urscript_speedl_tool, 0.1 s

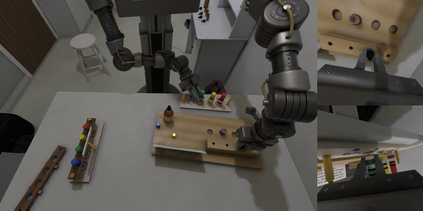R 205 629 448, 51 52 -69, 80 0 59, 23. L 329 587 188, 0 100 0, 99 0 -13, 20. Base. Camera 666, -1 84 54, 100 1 0

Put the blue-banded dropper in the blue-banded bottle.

speedl(in_tool([-0.017, 0.000, -0.011, 0.00, 0.00, 0.00]), a=5) # right
rq_move(253) # right
speedl(in_tool([0.000, 0.000, 0.000, 0.00, 0.00, 0.00]), a=5) # left
rq_move(255) # left
set_base([0.000, 0.000, 0.00])
